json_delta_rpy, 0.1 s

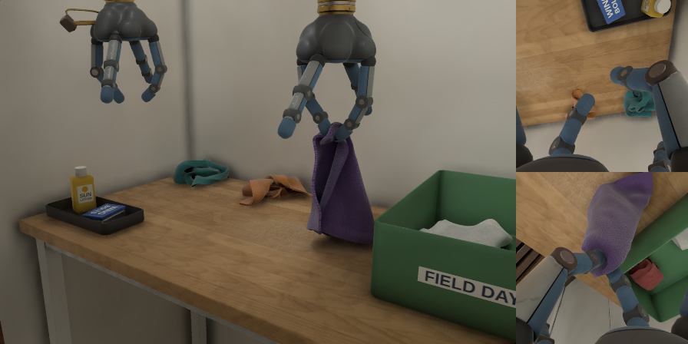R 501 -213 232, 1 0 -100, -8 -100 0, 4, tips 0 -7 178, 146 0 157, 0 16 180, -146 0 158. L 468 220 275, 8 0 -100, -50 87 -4, 36, tips 0 28 179, 146 0 158, 0 -28 179, -145 0 158. Base. Camera -181 -481 339, 83 50 -25, 52 -86 0

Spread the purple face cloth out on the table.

{"right": {"position": {"x": 2.2, "y": 3.9, "z": 6.3}, "rotation": {"roll": -0.1, "pitch": -0.6, "yaw": 0.7}, "grip": 0.00}}
